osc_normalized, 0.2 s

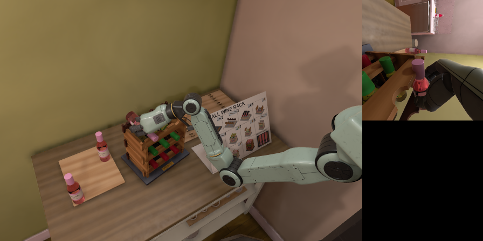R 549 501 266, 69 36 -63, -47 88 0, 40, tips 19 27 149, 31 86 150, 8 87 150, -14 52 67. Base. Camera -182 585 1012, 68 -24 -70, -28 -96 6

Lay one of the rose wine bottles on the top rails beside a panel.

[0.000, 0.000, 0.000, 0.000, 0.000, 0.000, 0.20, 0.001, -0.053, 0.008, 0.002, 0.039, 0.004, 0.000, 0.042, 0.005, 0.000, 0.000, 0.000, 0.000, 0.000, 0.000]
